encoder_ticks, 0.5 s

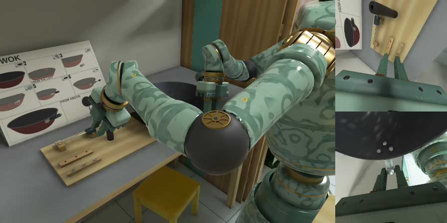R joints 57 -11 -66 99 103 -130 -26, 310 162 101, -16 30 -94, -30 -92 -25, 22. L joints 35 80 -28 111 85 -75 -46, 515 458 142, 53 5 -84, -84 13 -53, 17. Torso joints 285. Base. Camera 24 830 537, 49 -71 -50, -82 -57 1
2691,1928,1299,3174,3216,575,1750,22,2451,2960,1729,3313,3011,1191,1523,17,285,0,0,2048

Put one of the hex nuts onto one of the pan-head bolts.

2691,1928,1299,3174,3217,575,1749,0,2729,2662,1600,2888,3195,714,1423,17,285,0,0,2048
